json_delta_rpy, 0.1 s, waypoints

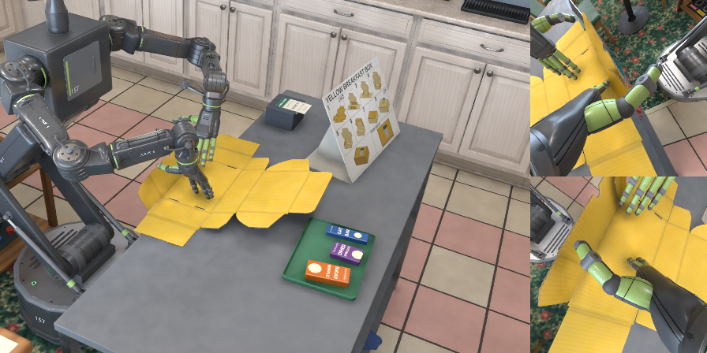R 532 -140 859, -4 -49 -87, 11 86 -50, 94, tips 116 43 47, 27 144 97, 5 161 91, -18 145 98, -38 123 85. L 442 165 862, -6 37 -93, -12 92 37, 92, tips 116 -43 47, 29 -145 95, 4 -154 101, -18 -145 97, -38 -123 85. Base. Camera 1255 -1318 1946, -30 76 -58, 90 42 8

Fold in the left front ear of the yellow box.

{"right": {"position": {"x": -2.4, "y": -3.4, "z": -7.0}, "rotation": {"roll": -3.1, "pitch": 1.1, "yaw": 0.3}, "grip": 0.83, "thumb": {"thumb_x": 0.0, "thumb_y": -0.3, "thumb_z": 0.6}, "index": {"index_x": 0.3, "index_y": 2.4, "index_z": -4.1}, "middle": {"middle_x": -1.5, "middle_y": -9.0, "middle_z": 12.0}, "ring": {"ring_x": 0.0, "ring_y": 3.6, "ring_z": -4.6}, "little": {"little_x": 0.7, "little_y": 0.0, "little_z": 0.1}}, "left": {"position": {"x": 6.9, "y": 8.8, "z": 5.0}, "rotation": {"roll": -0.2, "pitch": 0.1, "yaw": 0.2}, "grip": 0.96, "thumb": {"thumb_x": 0.0, "thumb_y": -0.1, "thumb_z": 0.0}, "index": {"index_x": -2.0, "index_y": -4.0, "index_z": -6.0}, "middle": {"middle_x": 0.0, "middle_y": 0.1, "middle_z": 0.1}, "ring": {"ring_x": 0.2, "ring_y": -0.4, "ring_z": -0.1}, "little": {"little_x": 0.0, "little_y": -0.8, "little_z": -0.8}}, "base": {"forward": -0.1, "left": 0.4, "turn_left": 0.0}}
